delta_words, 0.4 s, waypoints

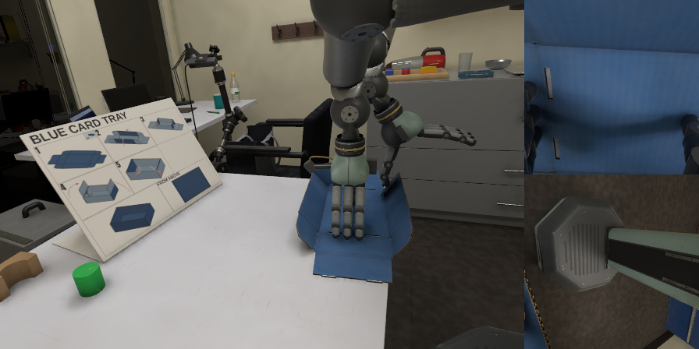R 366 301 715, 56 82 -15, 78 -58 -24, 126, tips 0 -101 125, 23 103 128, 0 102 129, -23 100 130. L 163 369 636, 1 100 0, 30 0 95, 126, tips 0 75 145, 23 -74 146, 0 -74 147, -23 -74 146. Base. Camera 1127, -3 37 93, 100 9 0

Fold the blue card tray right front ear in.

R right 2 down 2 near 8 tipaway 0 close 1t500498498i500500500m500500500r500501499 L down 8 near 2 tipaway 0 close 10t500495501i500505503m500504501r500502501 B500500500
